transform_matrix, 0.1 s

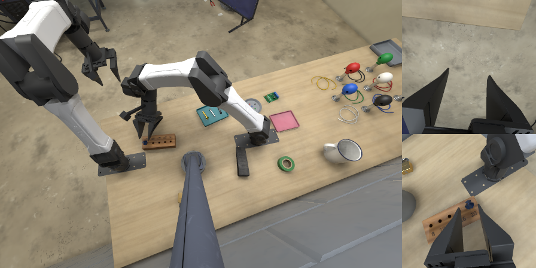R 135 177 73, -63 27 -73, 38 93 3, 34. L 397 293 123, -1 -5 -100, -4 100 -5, 75. Camera -105 -11 619, 36 -7 -93, -19 -98 0
right matrix: -0.683 0.377 -0.626 0.135 0.259 0.926 0.275 0.177 0.683 0.025 -0.730 0.073; gripper: 0.034
left matrix: -0.999 -0.037 -0.012 0.397 -0.036 0.998 -0.051 0.293 0.014 -0.050 -0.999 0.123; gripper: 0.075

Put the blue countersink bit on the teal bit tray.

right matrix: -0.678 0.368 -0.637 0.127 0.250 0.929 0.271 0.184 0.691 0.024 -0.722 0.060
